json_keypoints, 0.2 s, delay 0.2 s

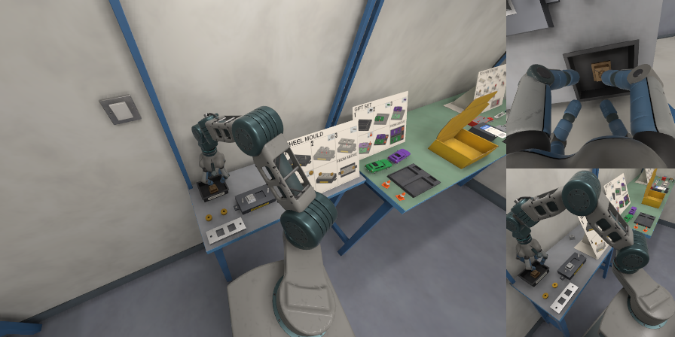R 600 186 91, 2 0 -100, 67 74 1, 52, tips 0 -36 158, 35 0 157, 0 35 158, -35 0 158. Base. Camera 17 146 760, 66 -15 -74, -23 -97 0
{"arm": {"points": [597.5, 186.0, 210.7, 576.0, 159.0, 90.3, 624.6, 212.3, 91.3], "thumb": [0.0, -35.8, 157.8], "index": [35.3, 0.0, 157.3], "middle": [0.0, 35.3, 157.5], "ring": [-35.3, 0.0, 157.7]}, "base": [0.0, 0.0, 0.000]}

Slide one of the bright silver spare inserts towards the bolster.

{"arm": {"points": [610.7, 90.3, 214.6, 586.9, 85.8, 91.7, 658.5, 90.7, 98.8], "thumb": [0.0, -35.8, 157.9], "index": [35.0, 0.0, 157.3], "middle": [0.0, 35.4, 157.5], "ring": [-35.1, 0.0, 157.7]}, "base": [0.2, 0.0, 0.000]}
